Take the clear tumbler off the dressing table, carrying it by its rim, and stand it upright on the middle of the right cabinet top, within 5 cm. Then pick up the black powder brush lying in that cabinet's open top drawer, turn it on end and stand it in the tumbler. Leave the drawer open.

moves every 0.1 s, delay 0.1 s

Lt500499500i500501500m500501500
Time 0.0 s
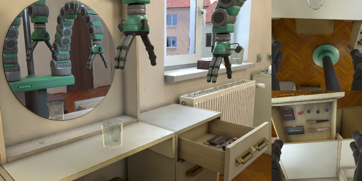C510 R590533504500600500427500432126t500425646i512574647m488574647e627429466 L502512447500600500573500568126t500575645i512426647m488426647e544426403

L497502501501501500500t500494500i500506500m500506500
L494506503503502500500t500488500i500512500m500512500
L487514506506505499500t500488500i500512500m500512500
L479522510509508499500t500490500i500511500m500511500
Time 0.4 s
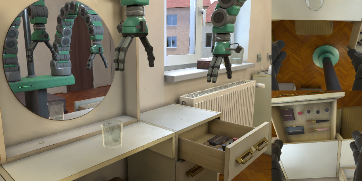C510 R590532504500600500427500432126t500425646i512574647m488574647e627429466 L499514448501600504576497565111t500565646i512437647m488437647e541428402

L474529511511510498500t500493500i500511500m500511500
L472531513512510498500t500495500i500511500m500511500
L471532513513510498500t500495500i500511500m500511500
L471532513513511499500t500494500i500511500m500511500
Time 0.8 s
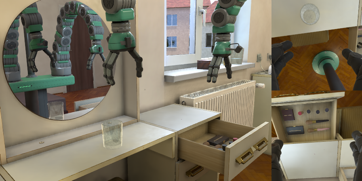C510 R590532504500600500427500432126t500425646i512574647m488574647e627429466 L488527453506598519584485553091t500557646i512449647m488449647e528437399

L471533513513511499500t500493500i500511500m500511500
L472534513513511499500t500492500i500504500m500504500
L474535512513511499500t500491500i500505500m500505500
L476538511513511498500t500491500
